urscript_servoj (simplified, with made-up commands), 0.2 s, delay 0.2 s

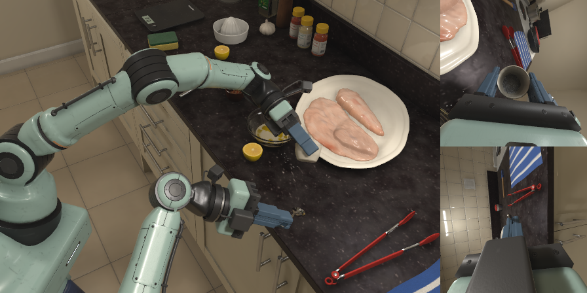R joints 7 95 93 98 19 -84 -48, 537 166 1041, 88 27 -38, -25 -42 -87, 1. L joints 9 47 -52 71 98 83 117, 566 394 1010, 74 -57 -35, -10 -61 78, 59. Torso joints 339. Camera 551 -339 1722, -19 68 -70, 96 26 0
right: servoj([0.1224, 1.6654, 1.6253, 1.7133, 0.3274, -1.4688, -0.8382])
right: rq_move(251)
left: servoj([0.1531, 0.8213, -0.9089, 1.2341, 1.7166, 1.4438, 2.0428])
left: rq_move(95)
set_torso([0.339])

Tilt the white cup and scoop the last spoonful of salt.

right: servoj([0.1231, 1.6657, 1.6250, 1.7144, 0.3267, -1.4690, -0.8376])
right: rq_move(255)
left: servoj([0.2628, 0.8539, -0.7959, 1.1797, 1.7972, 1.5487, 2.1598])
left: rq_move(124)
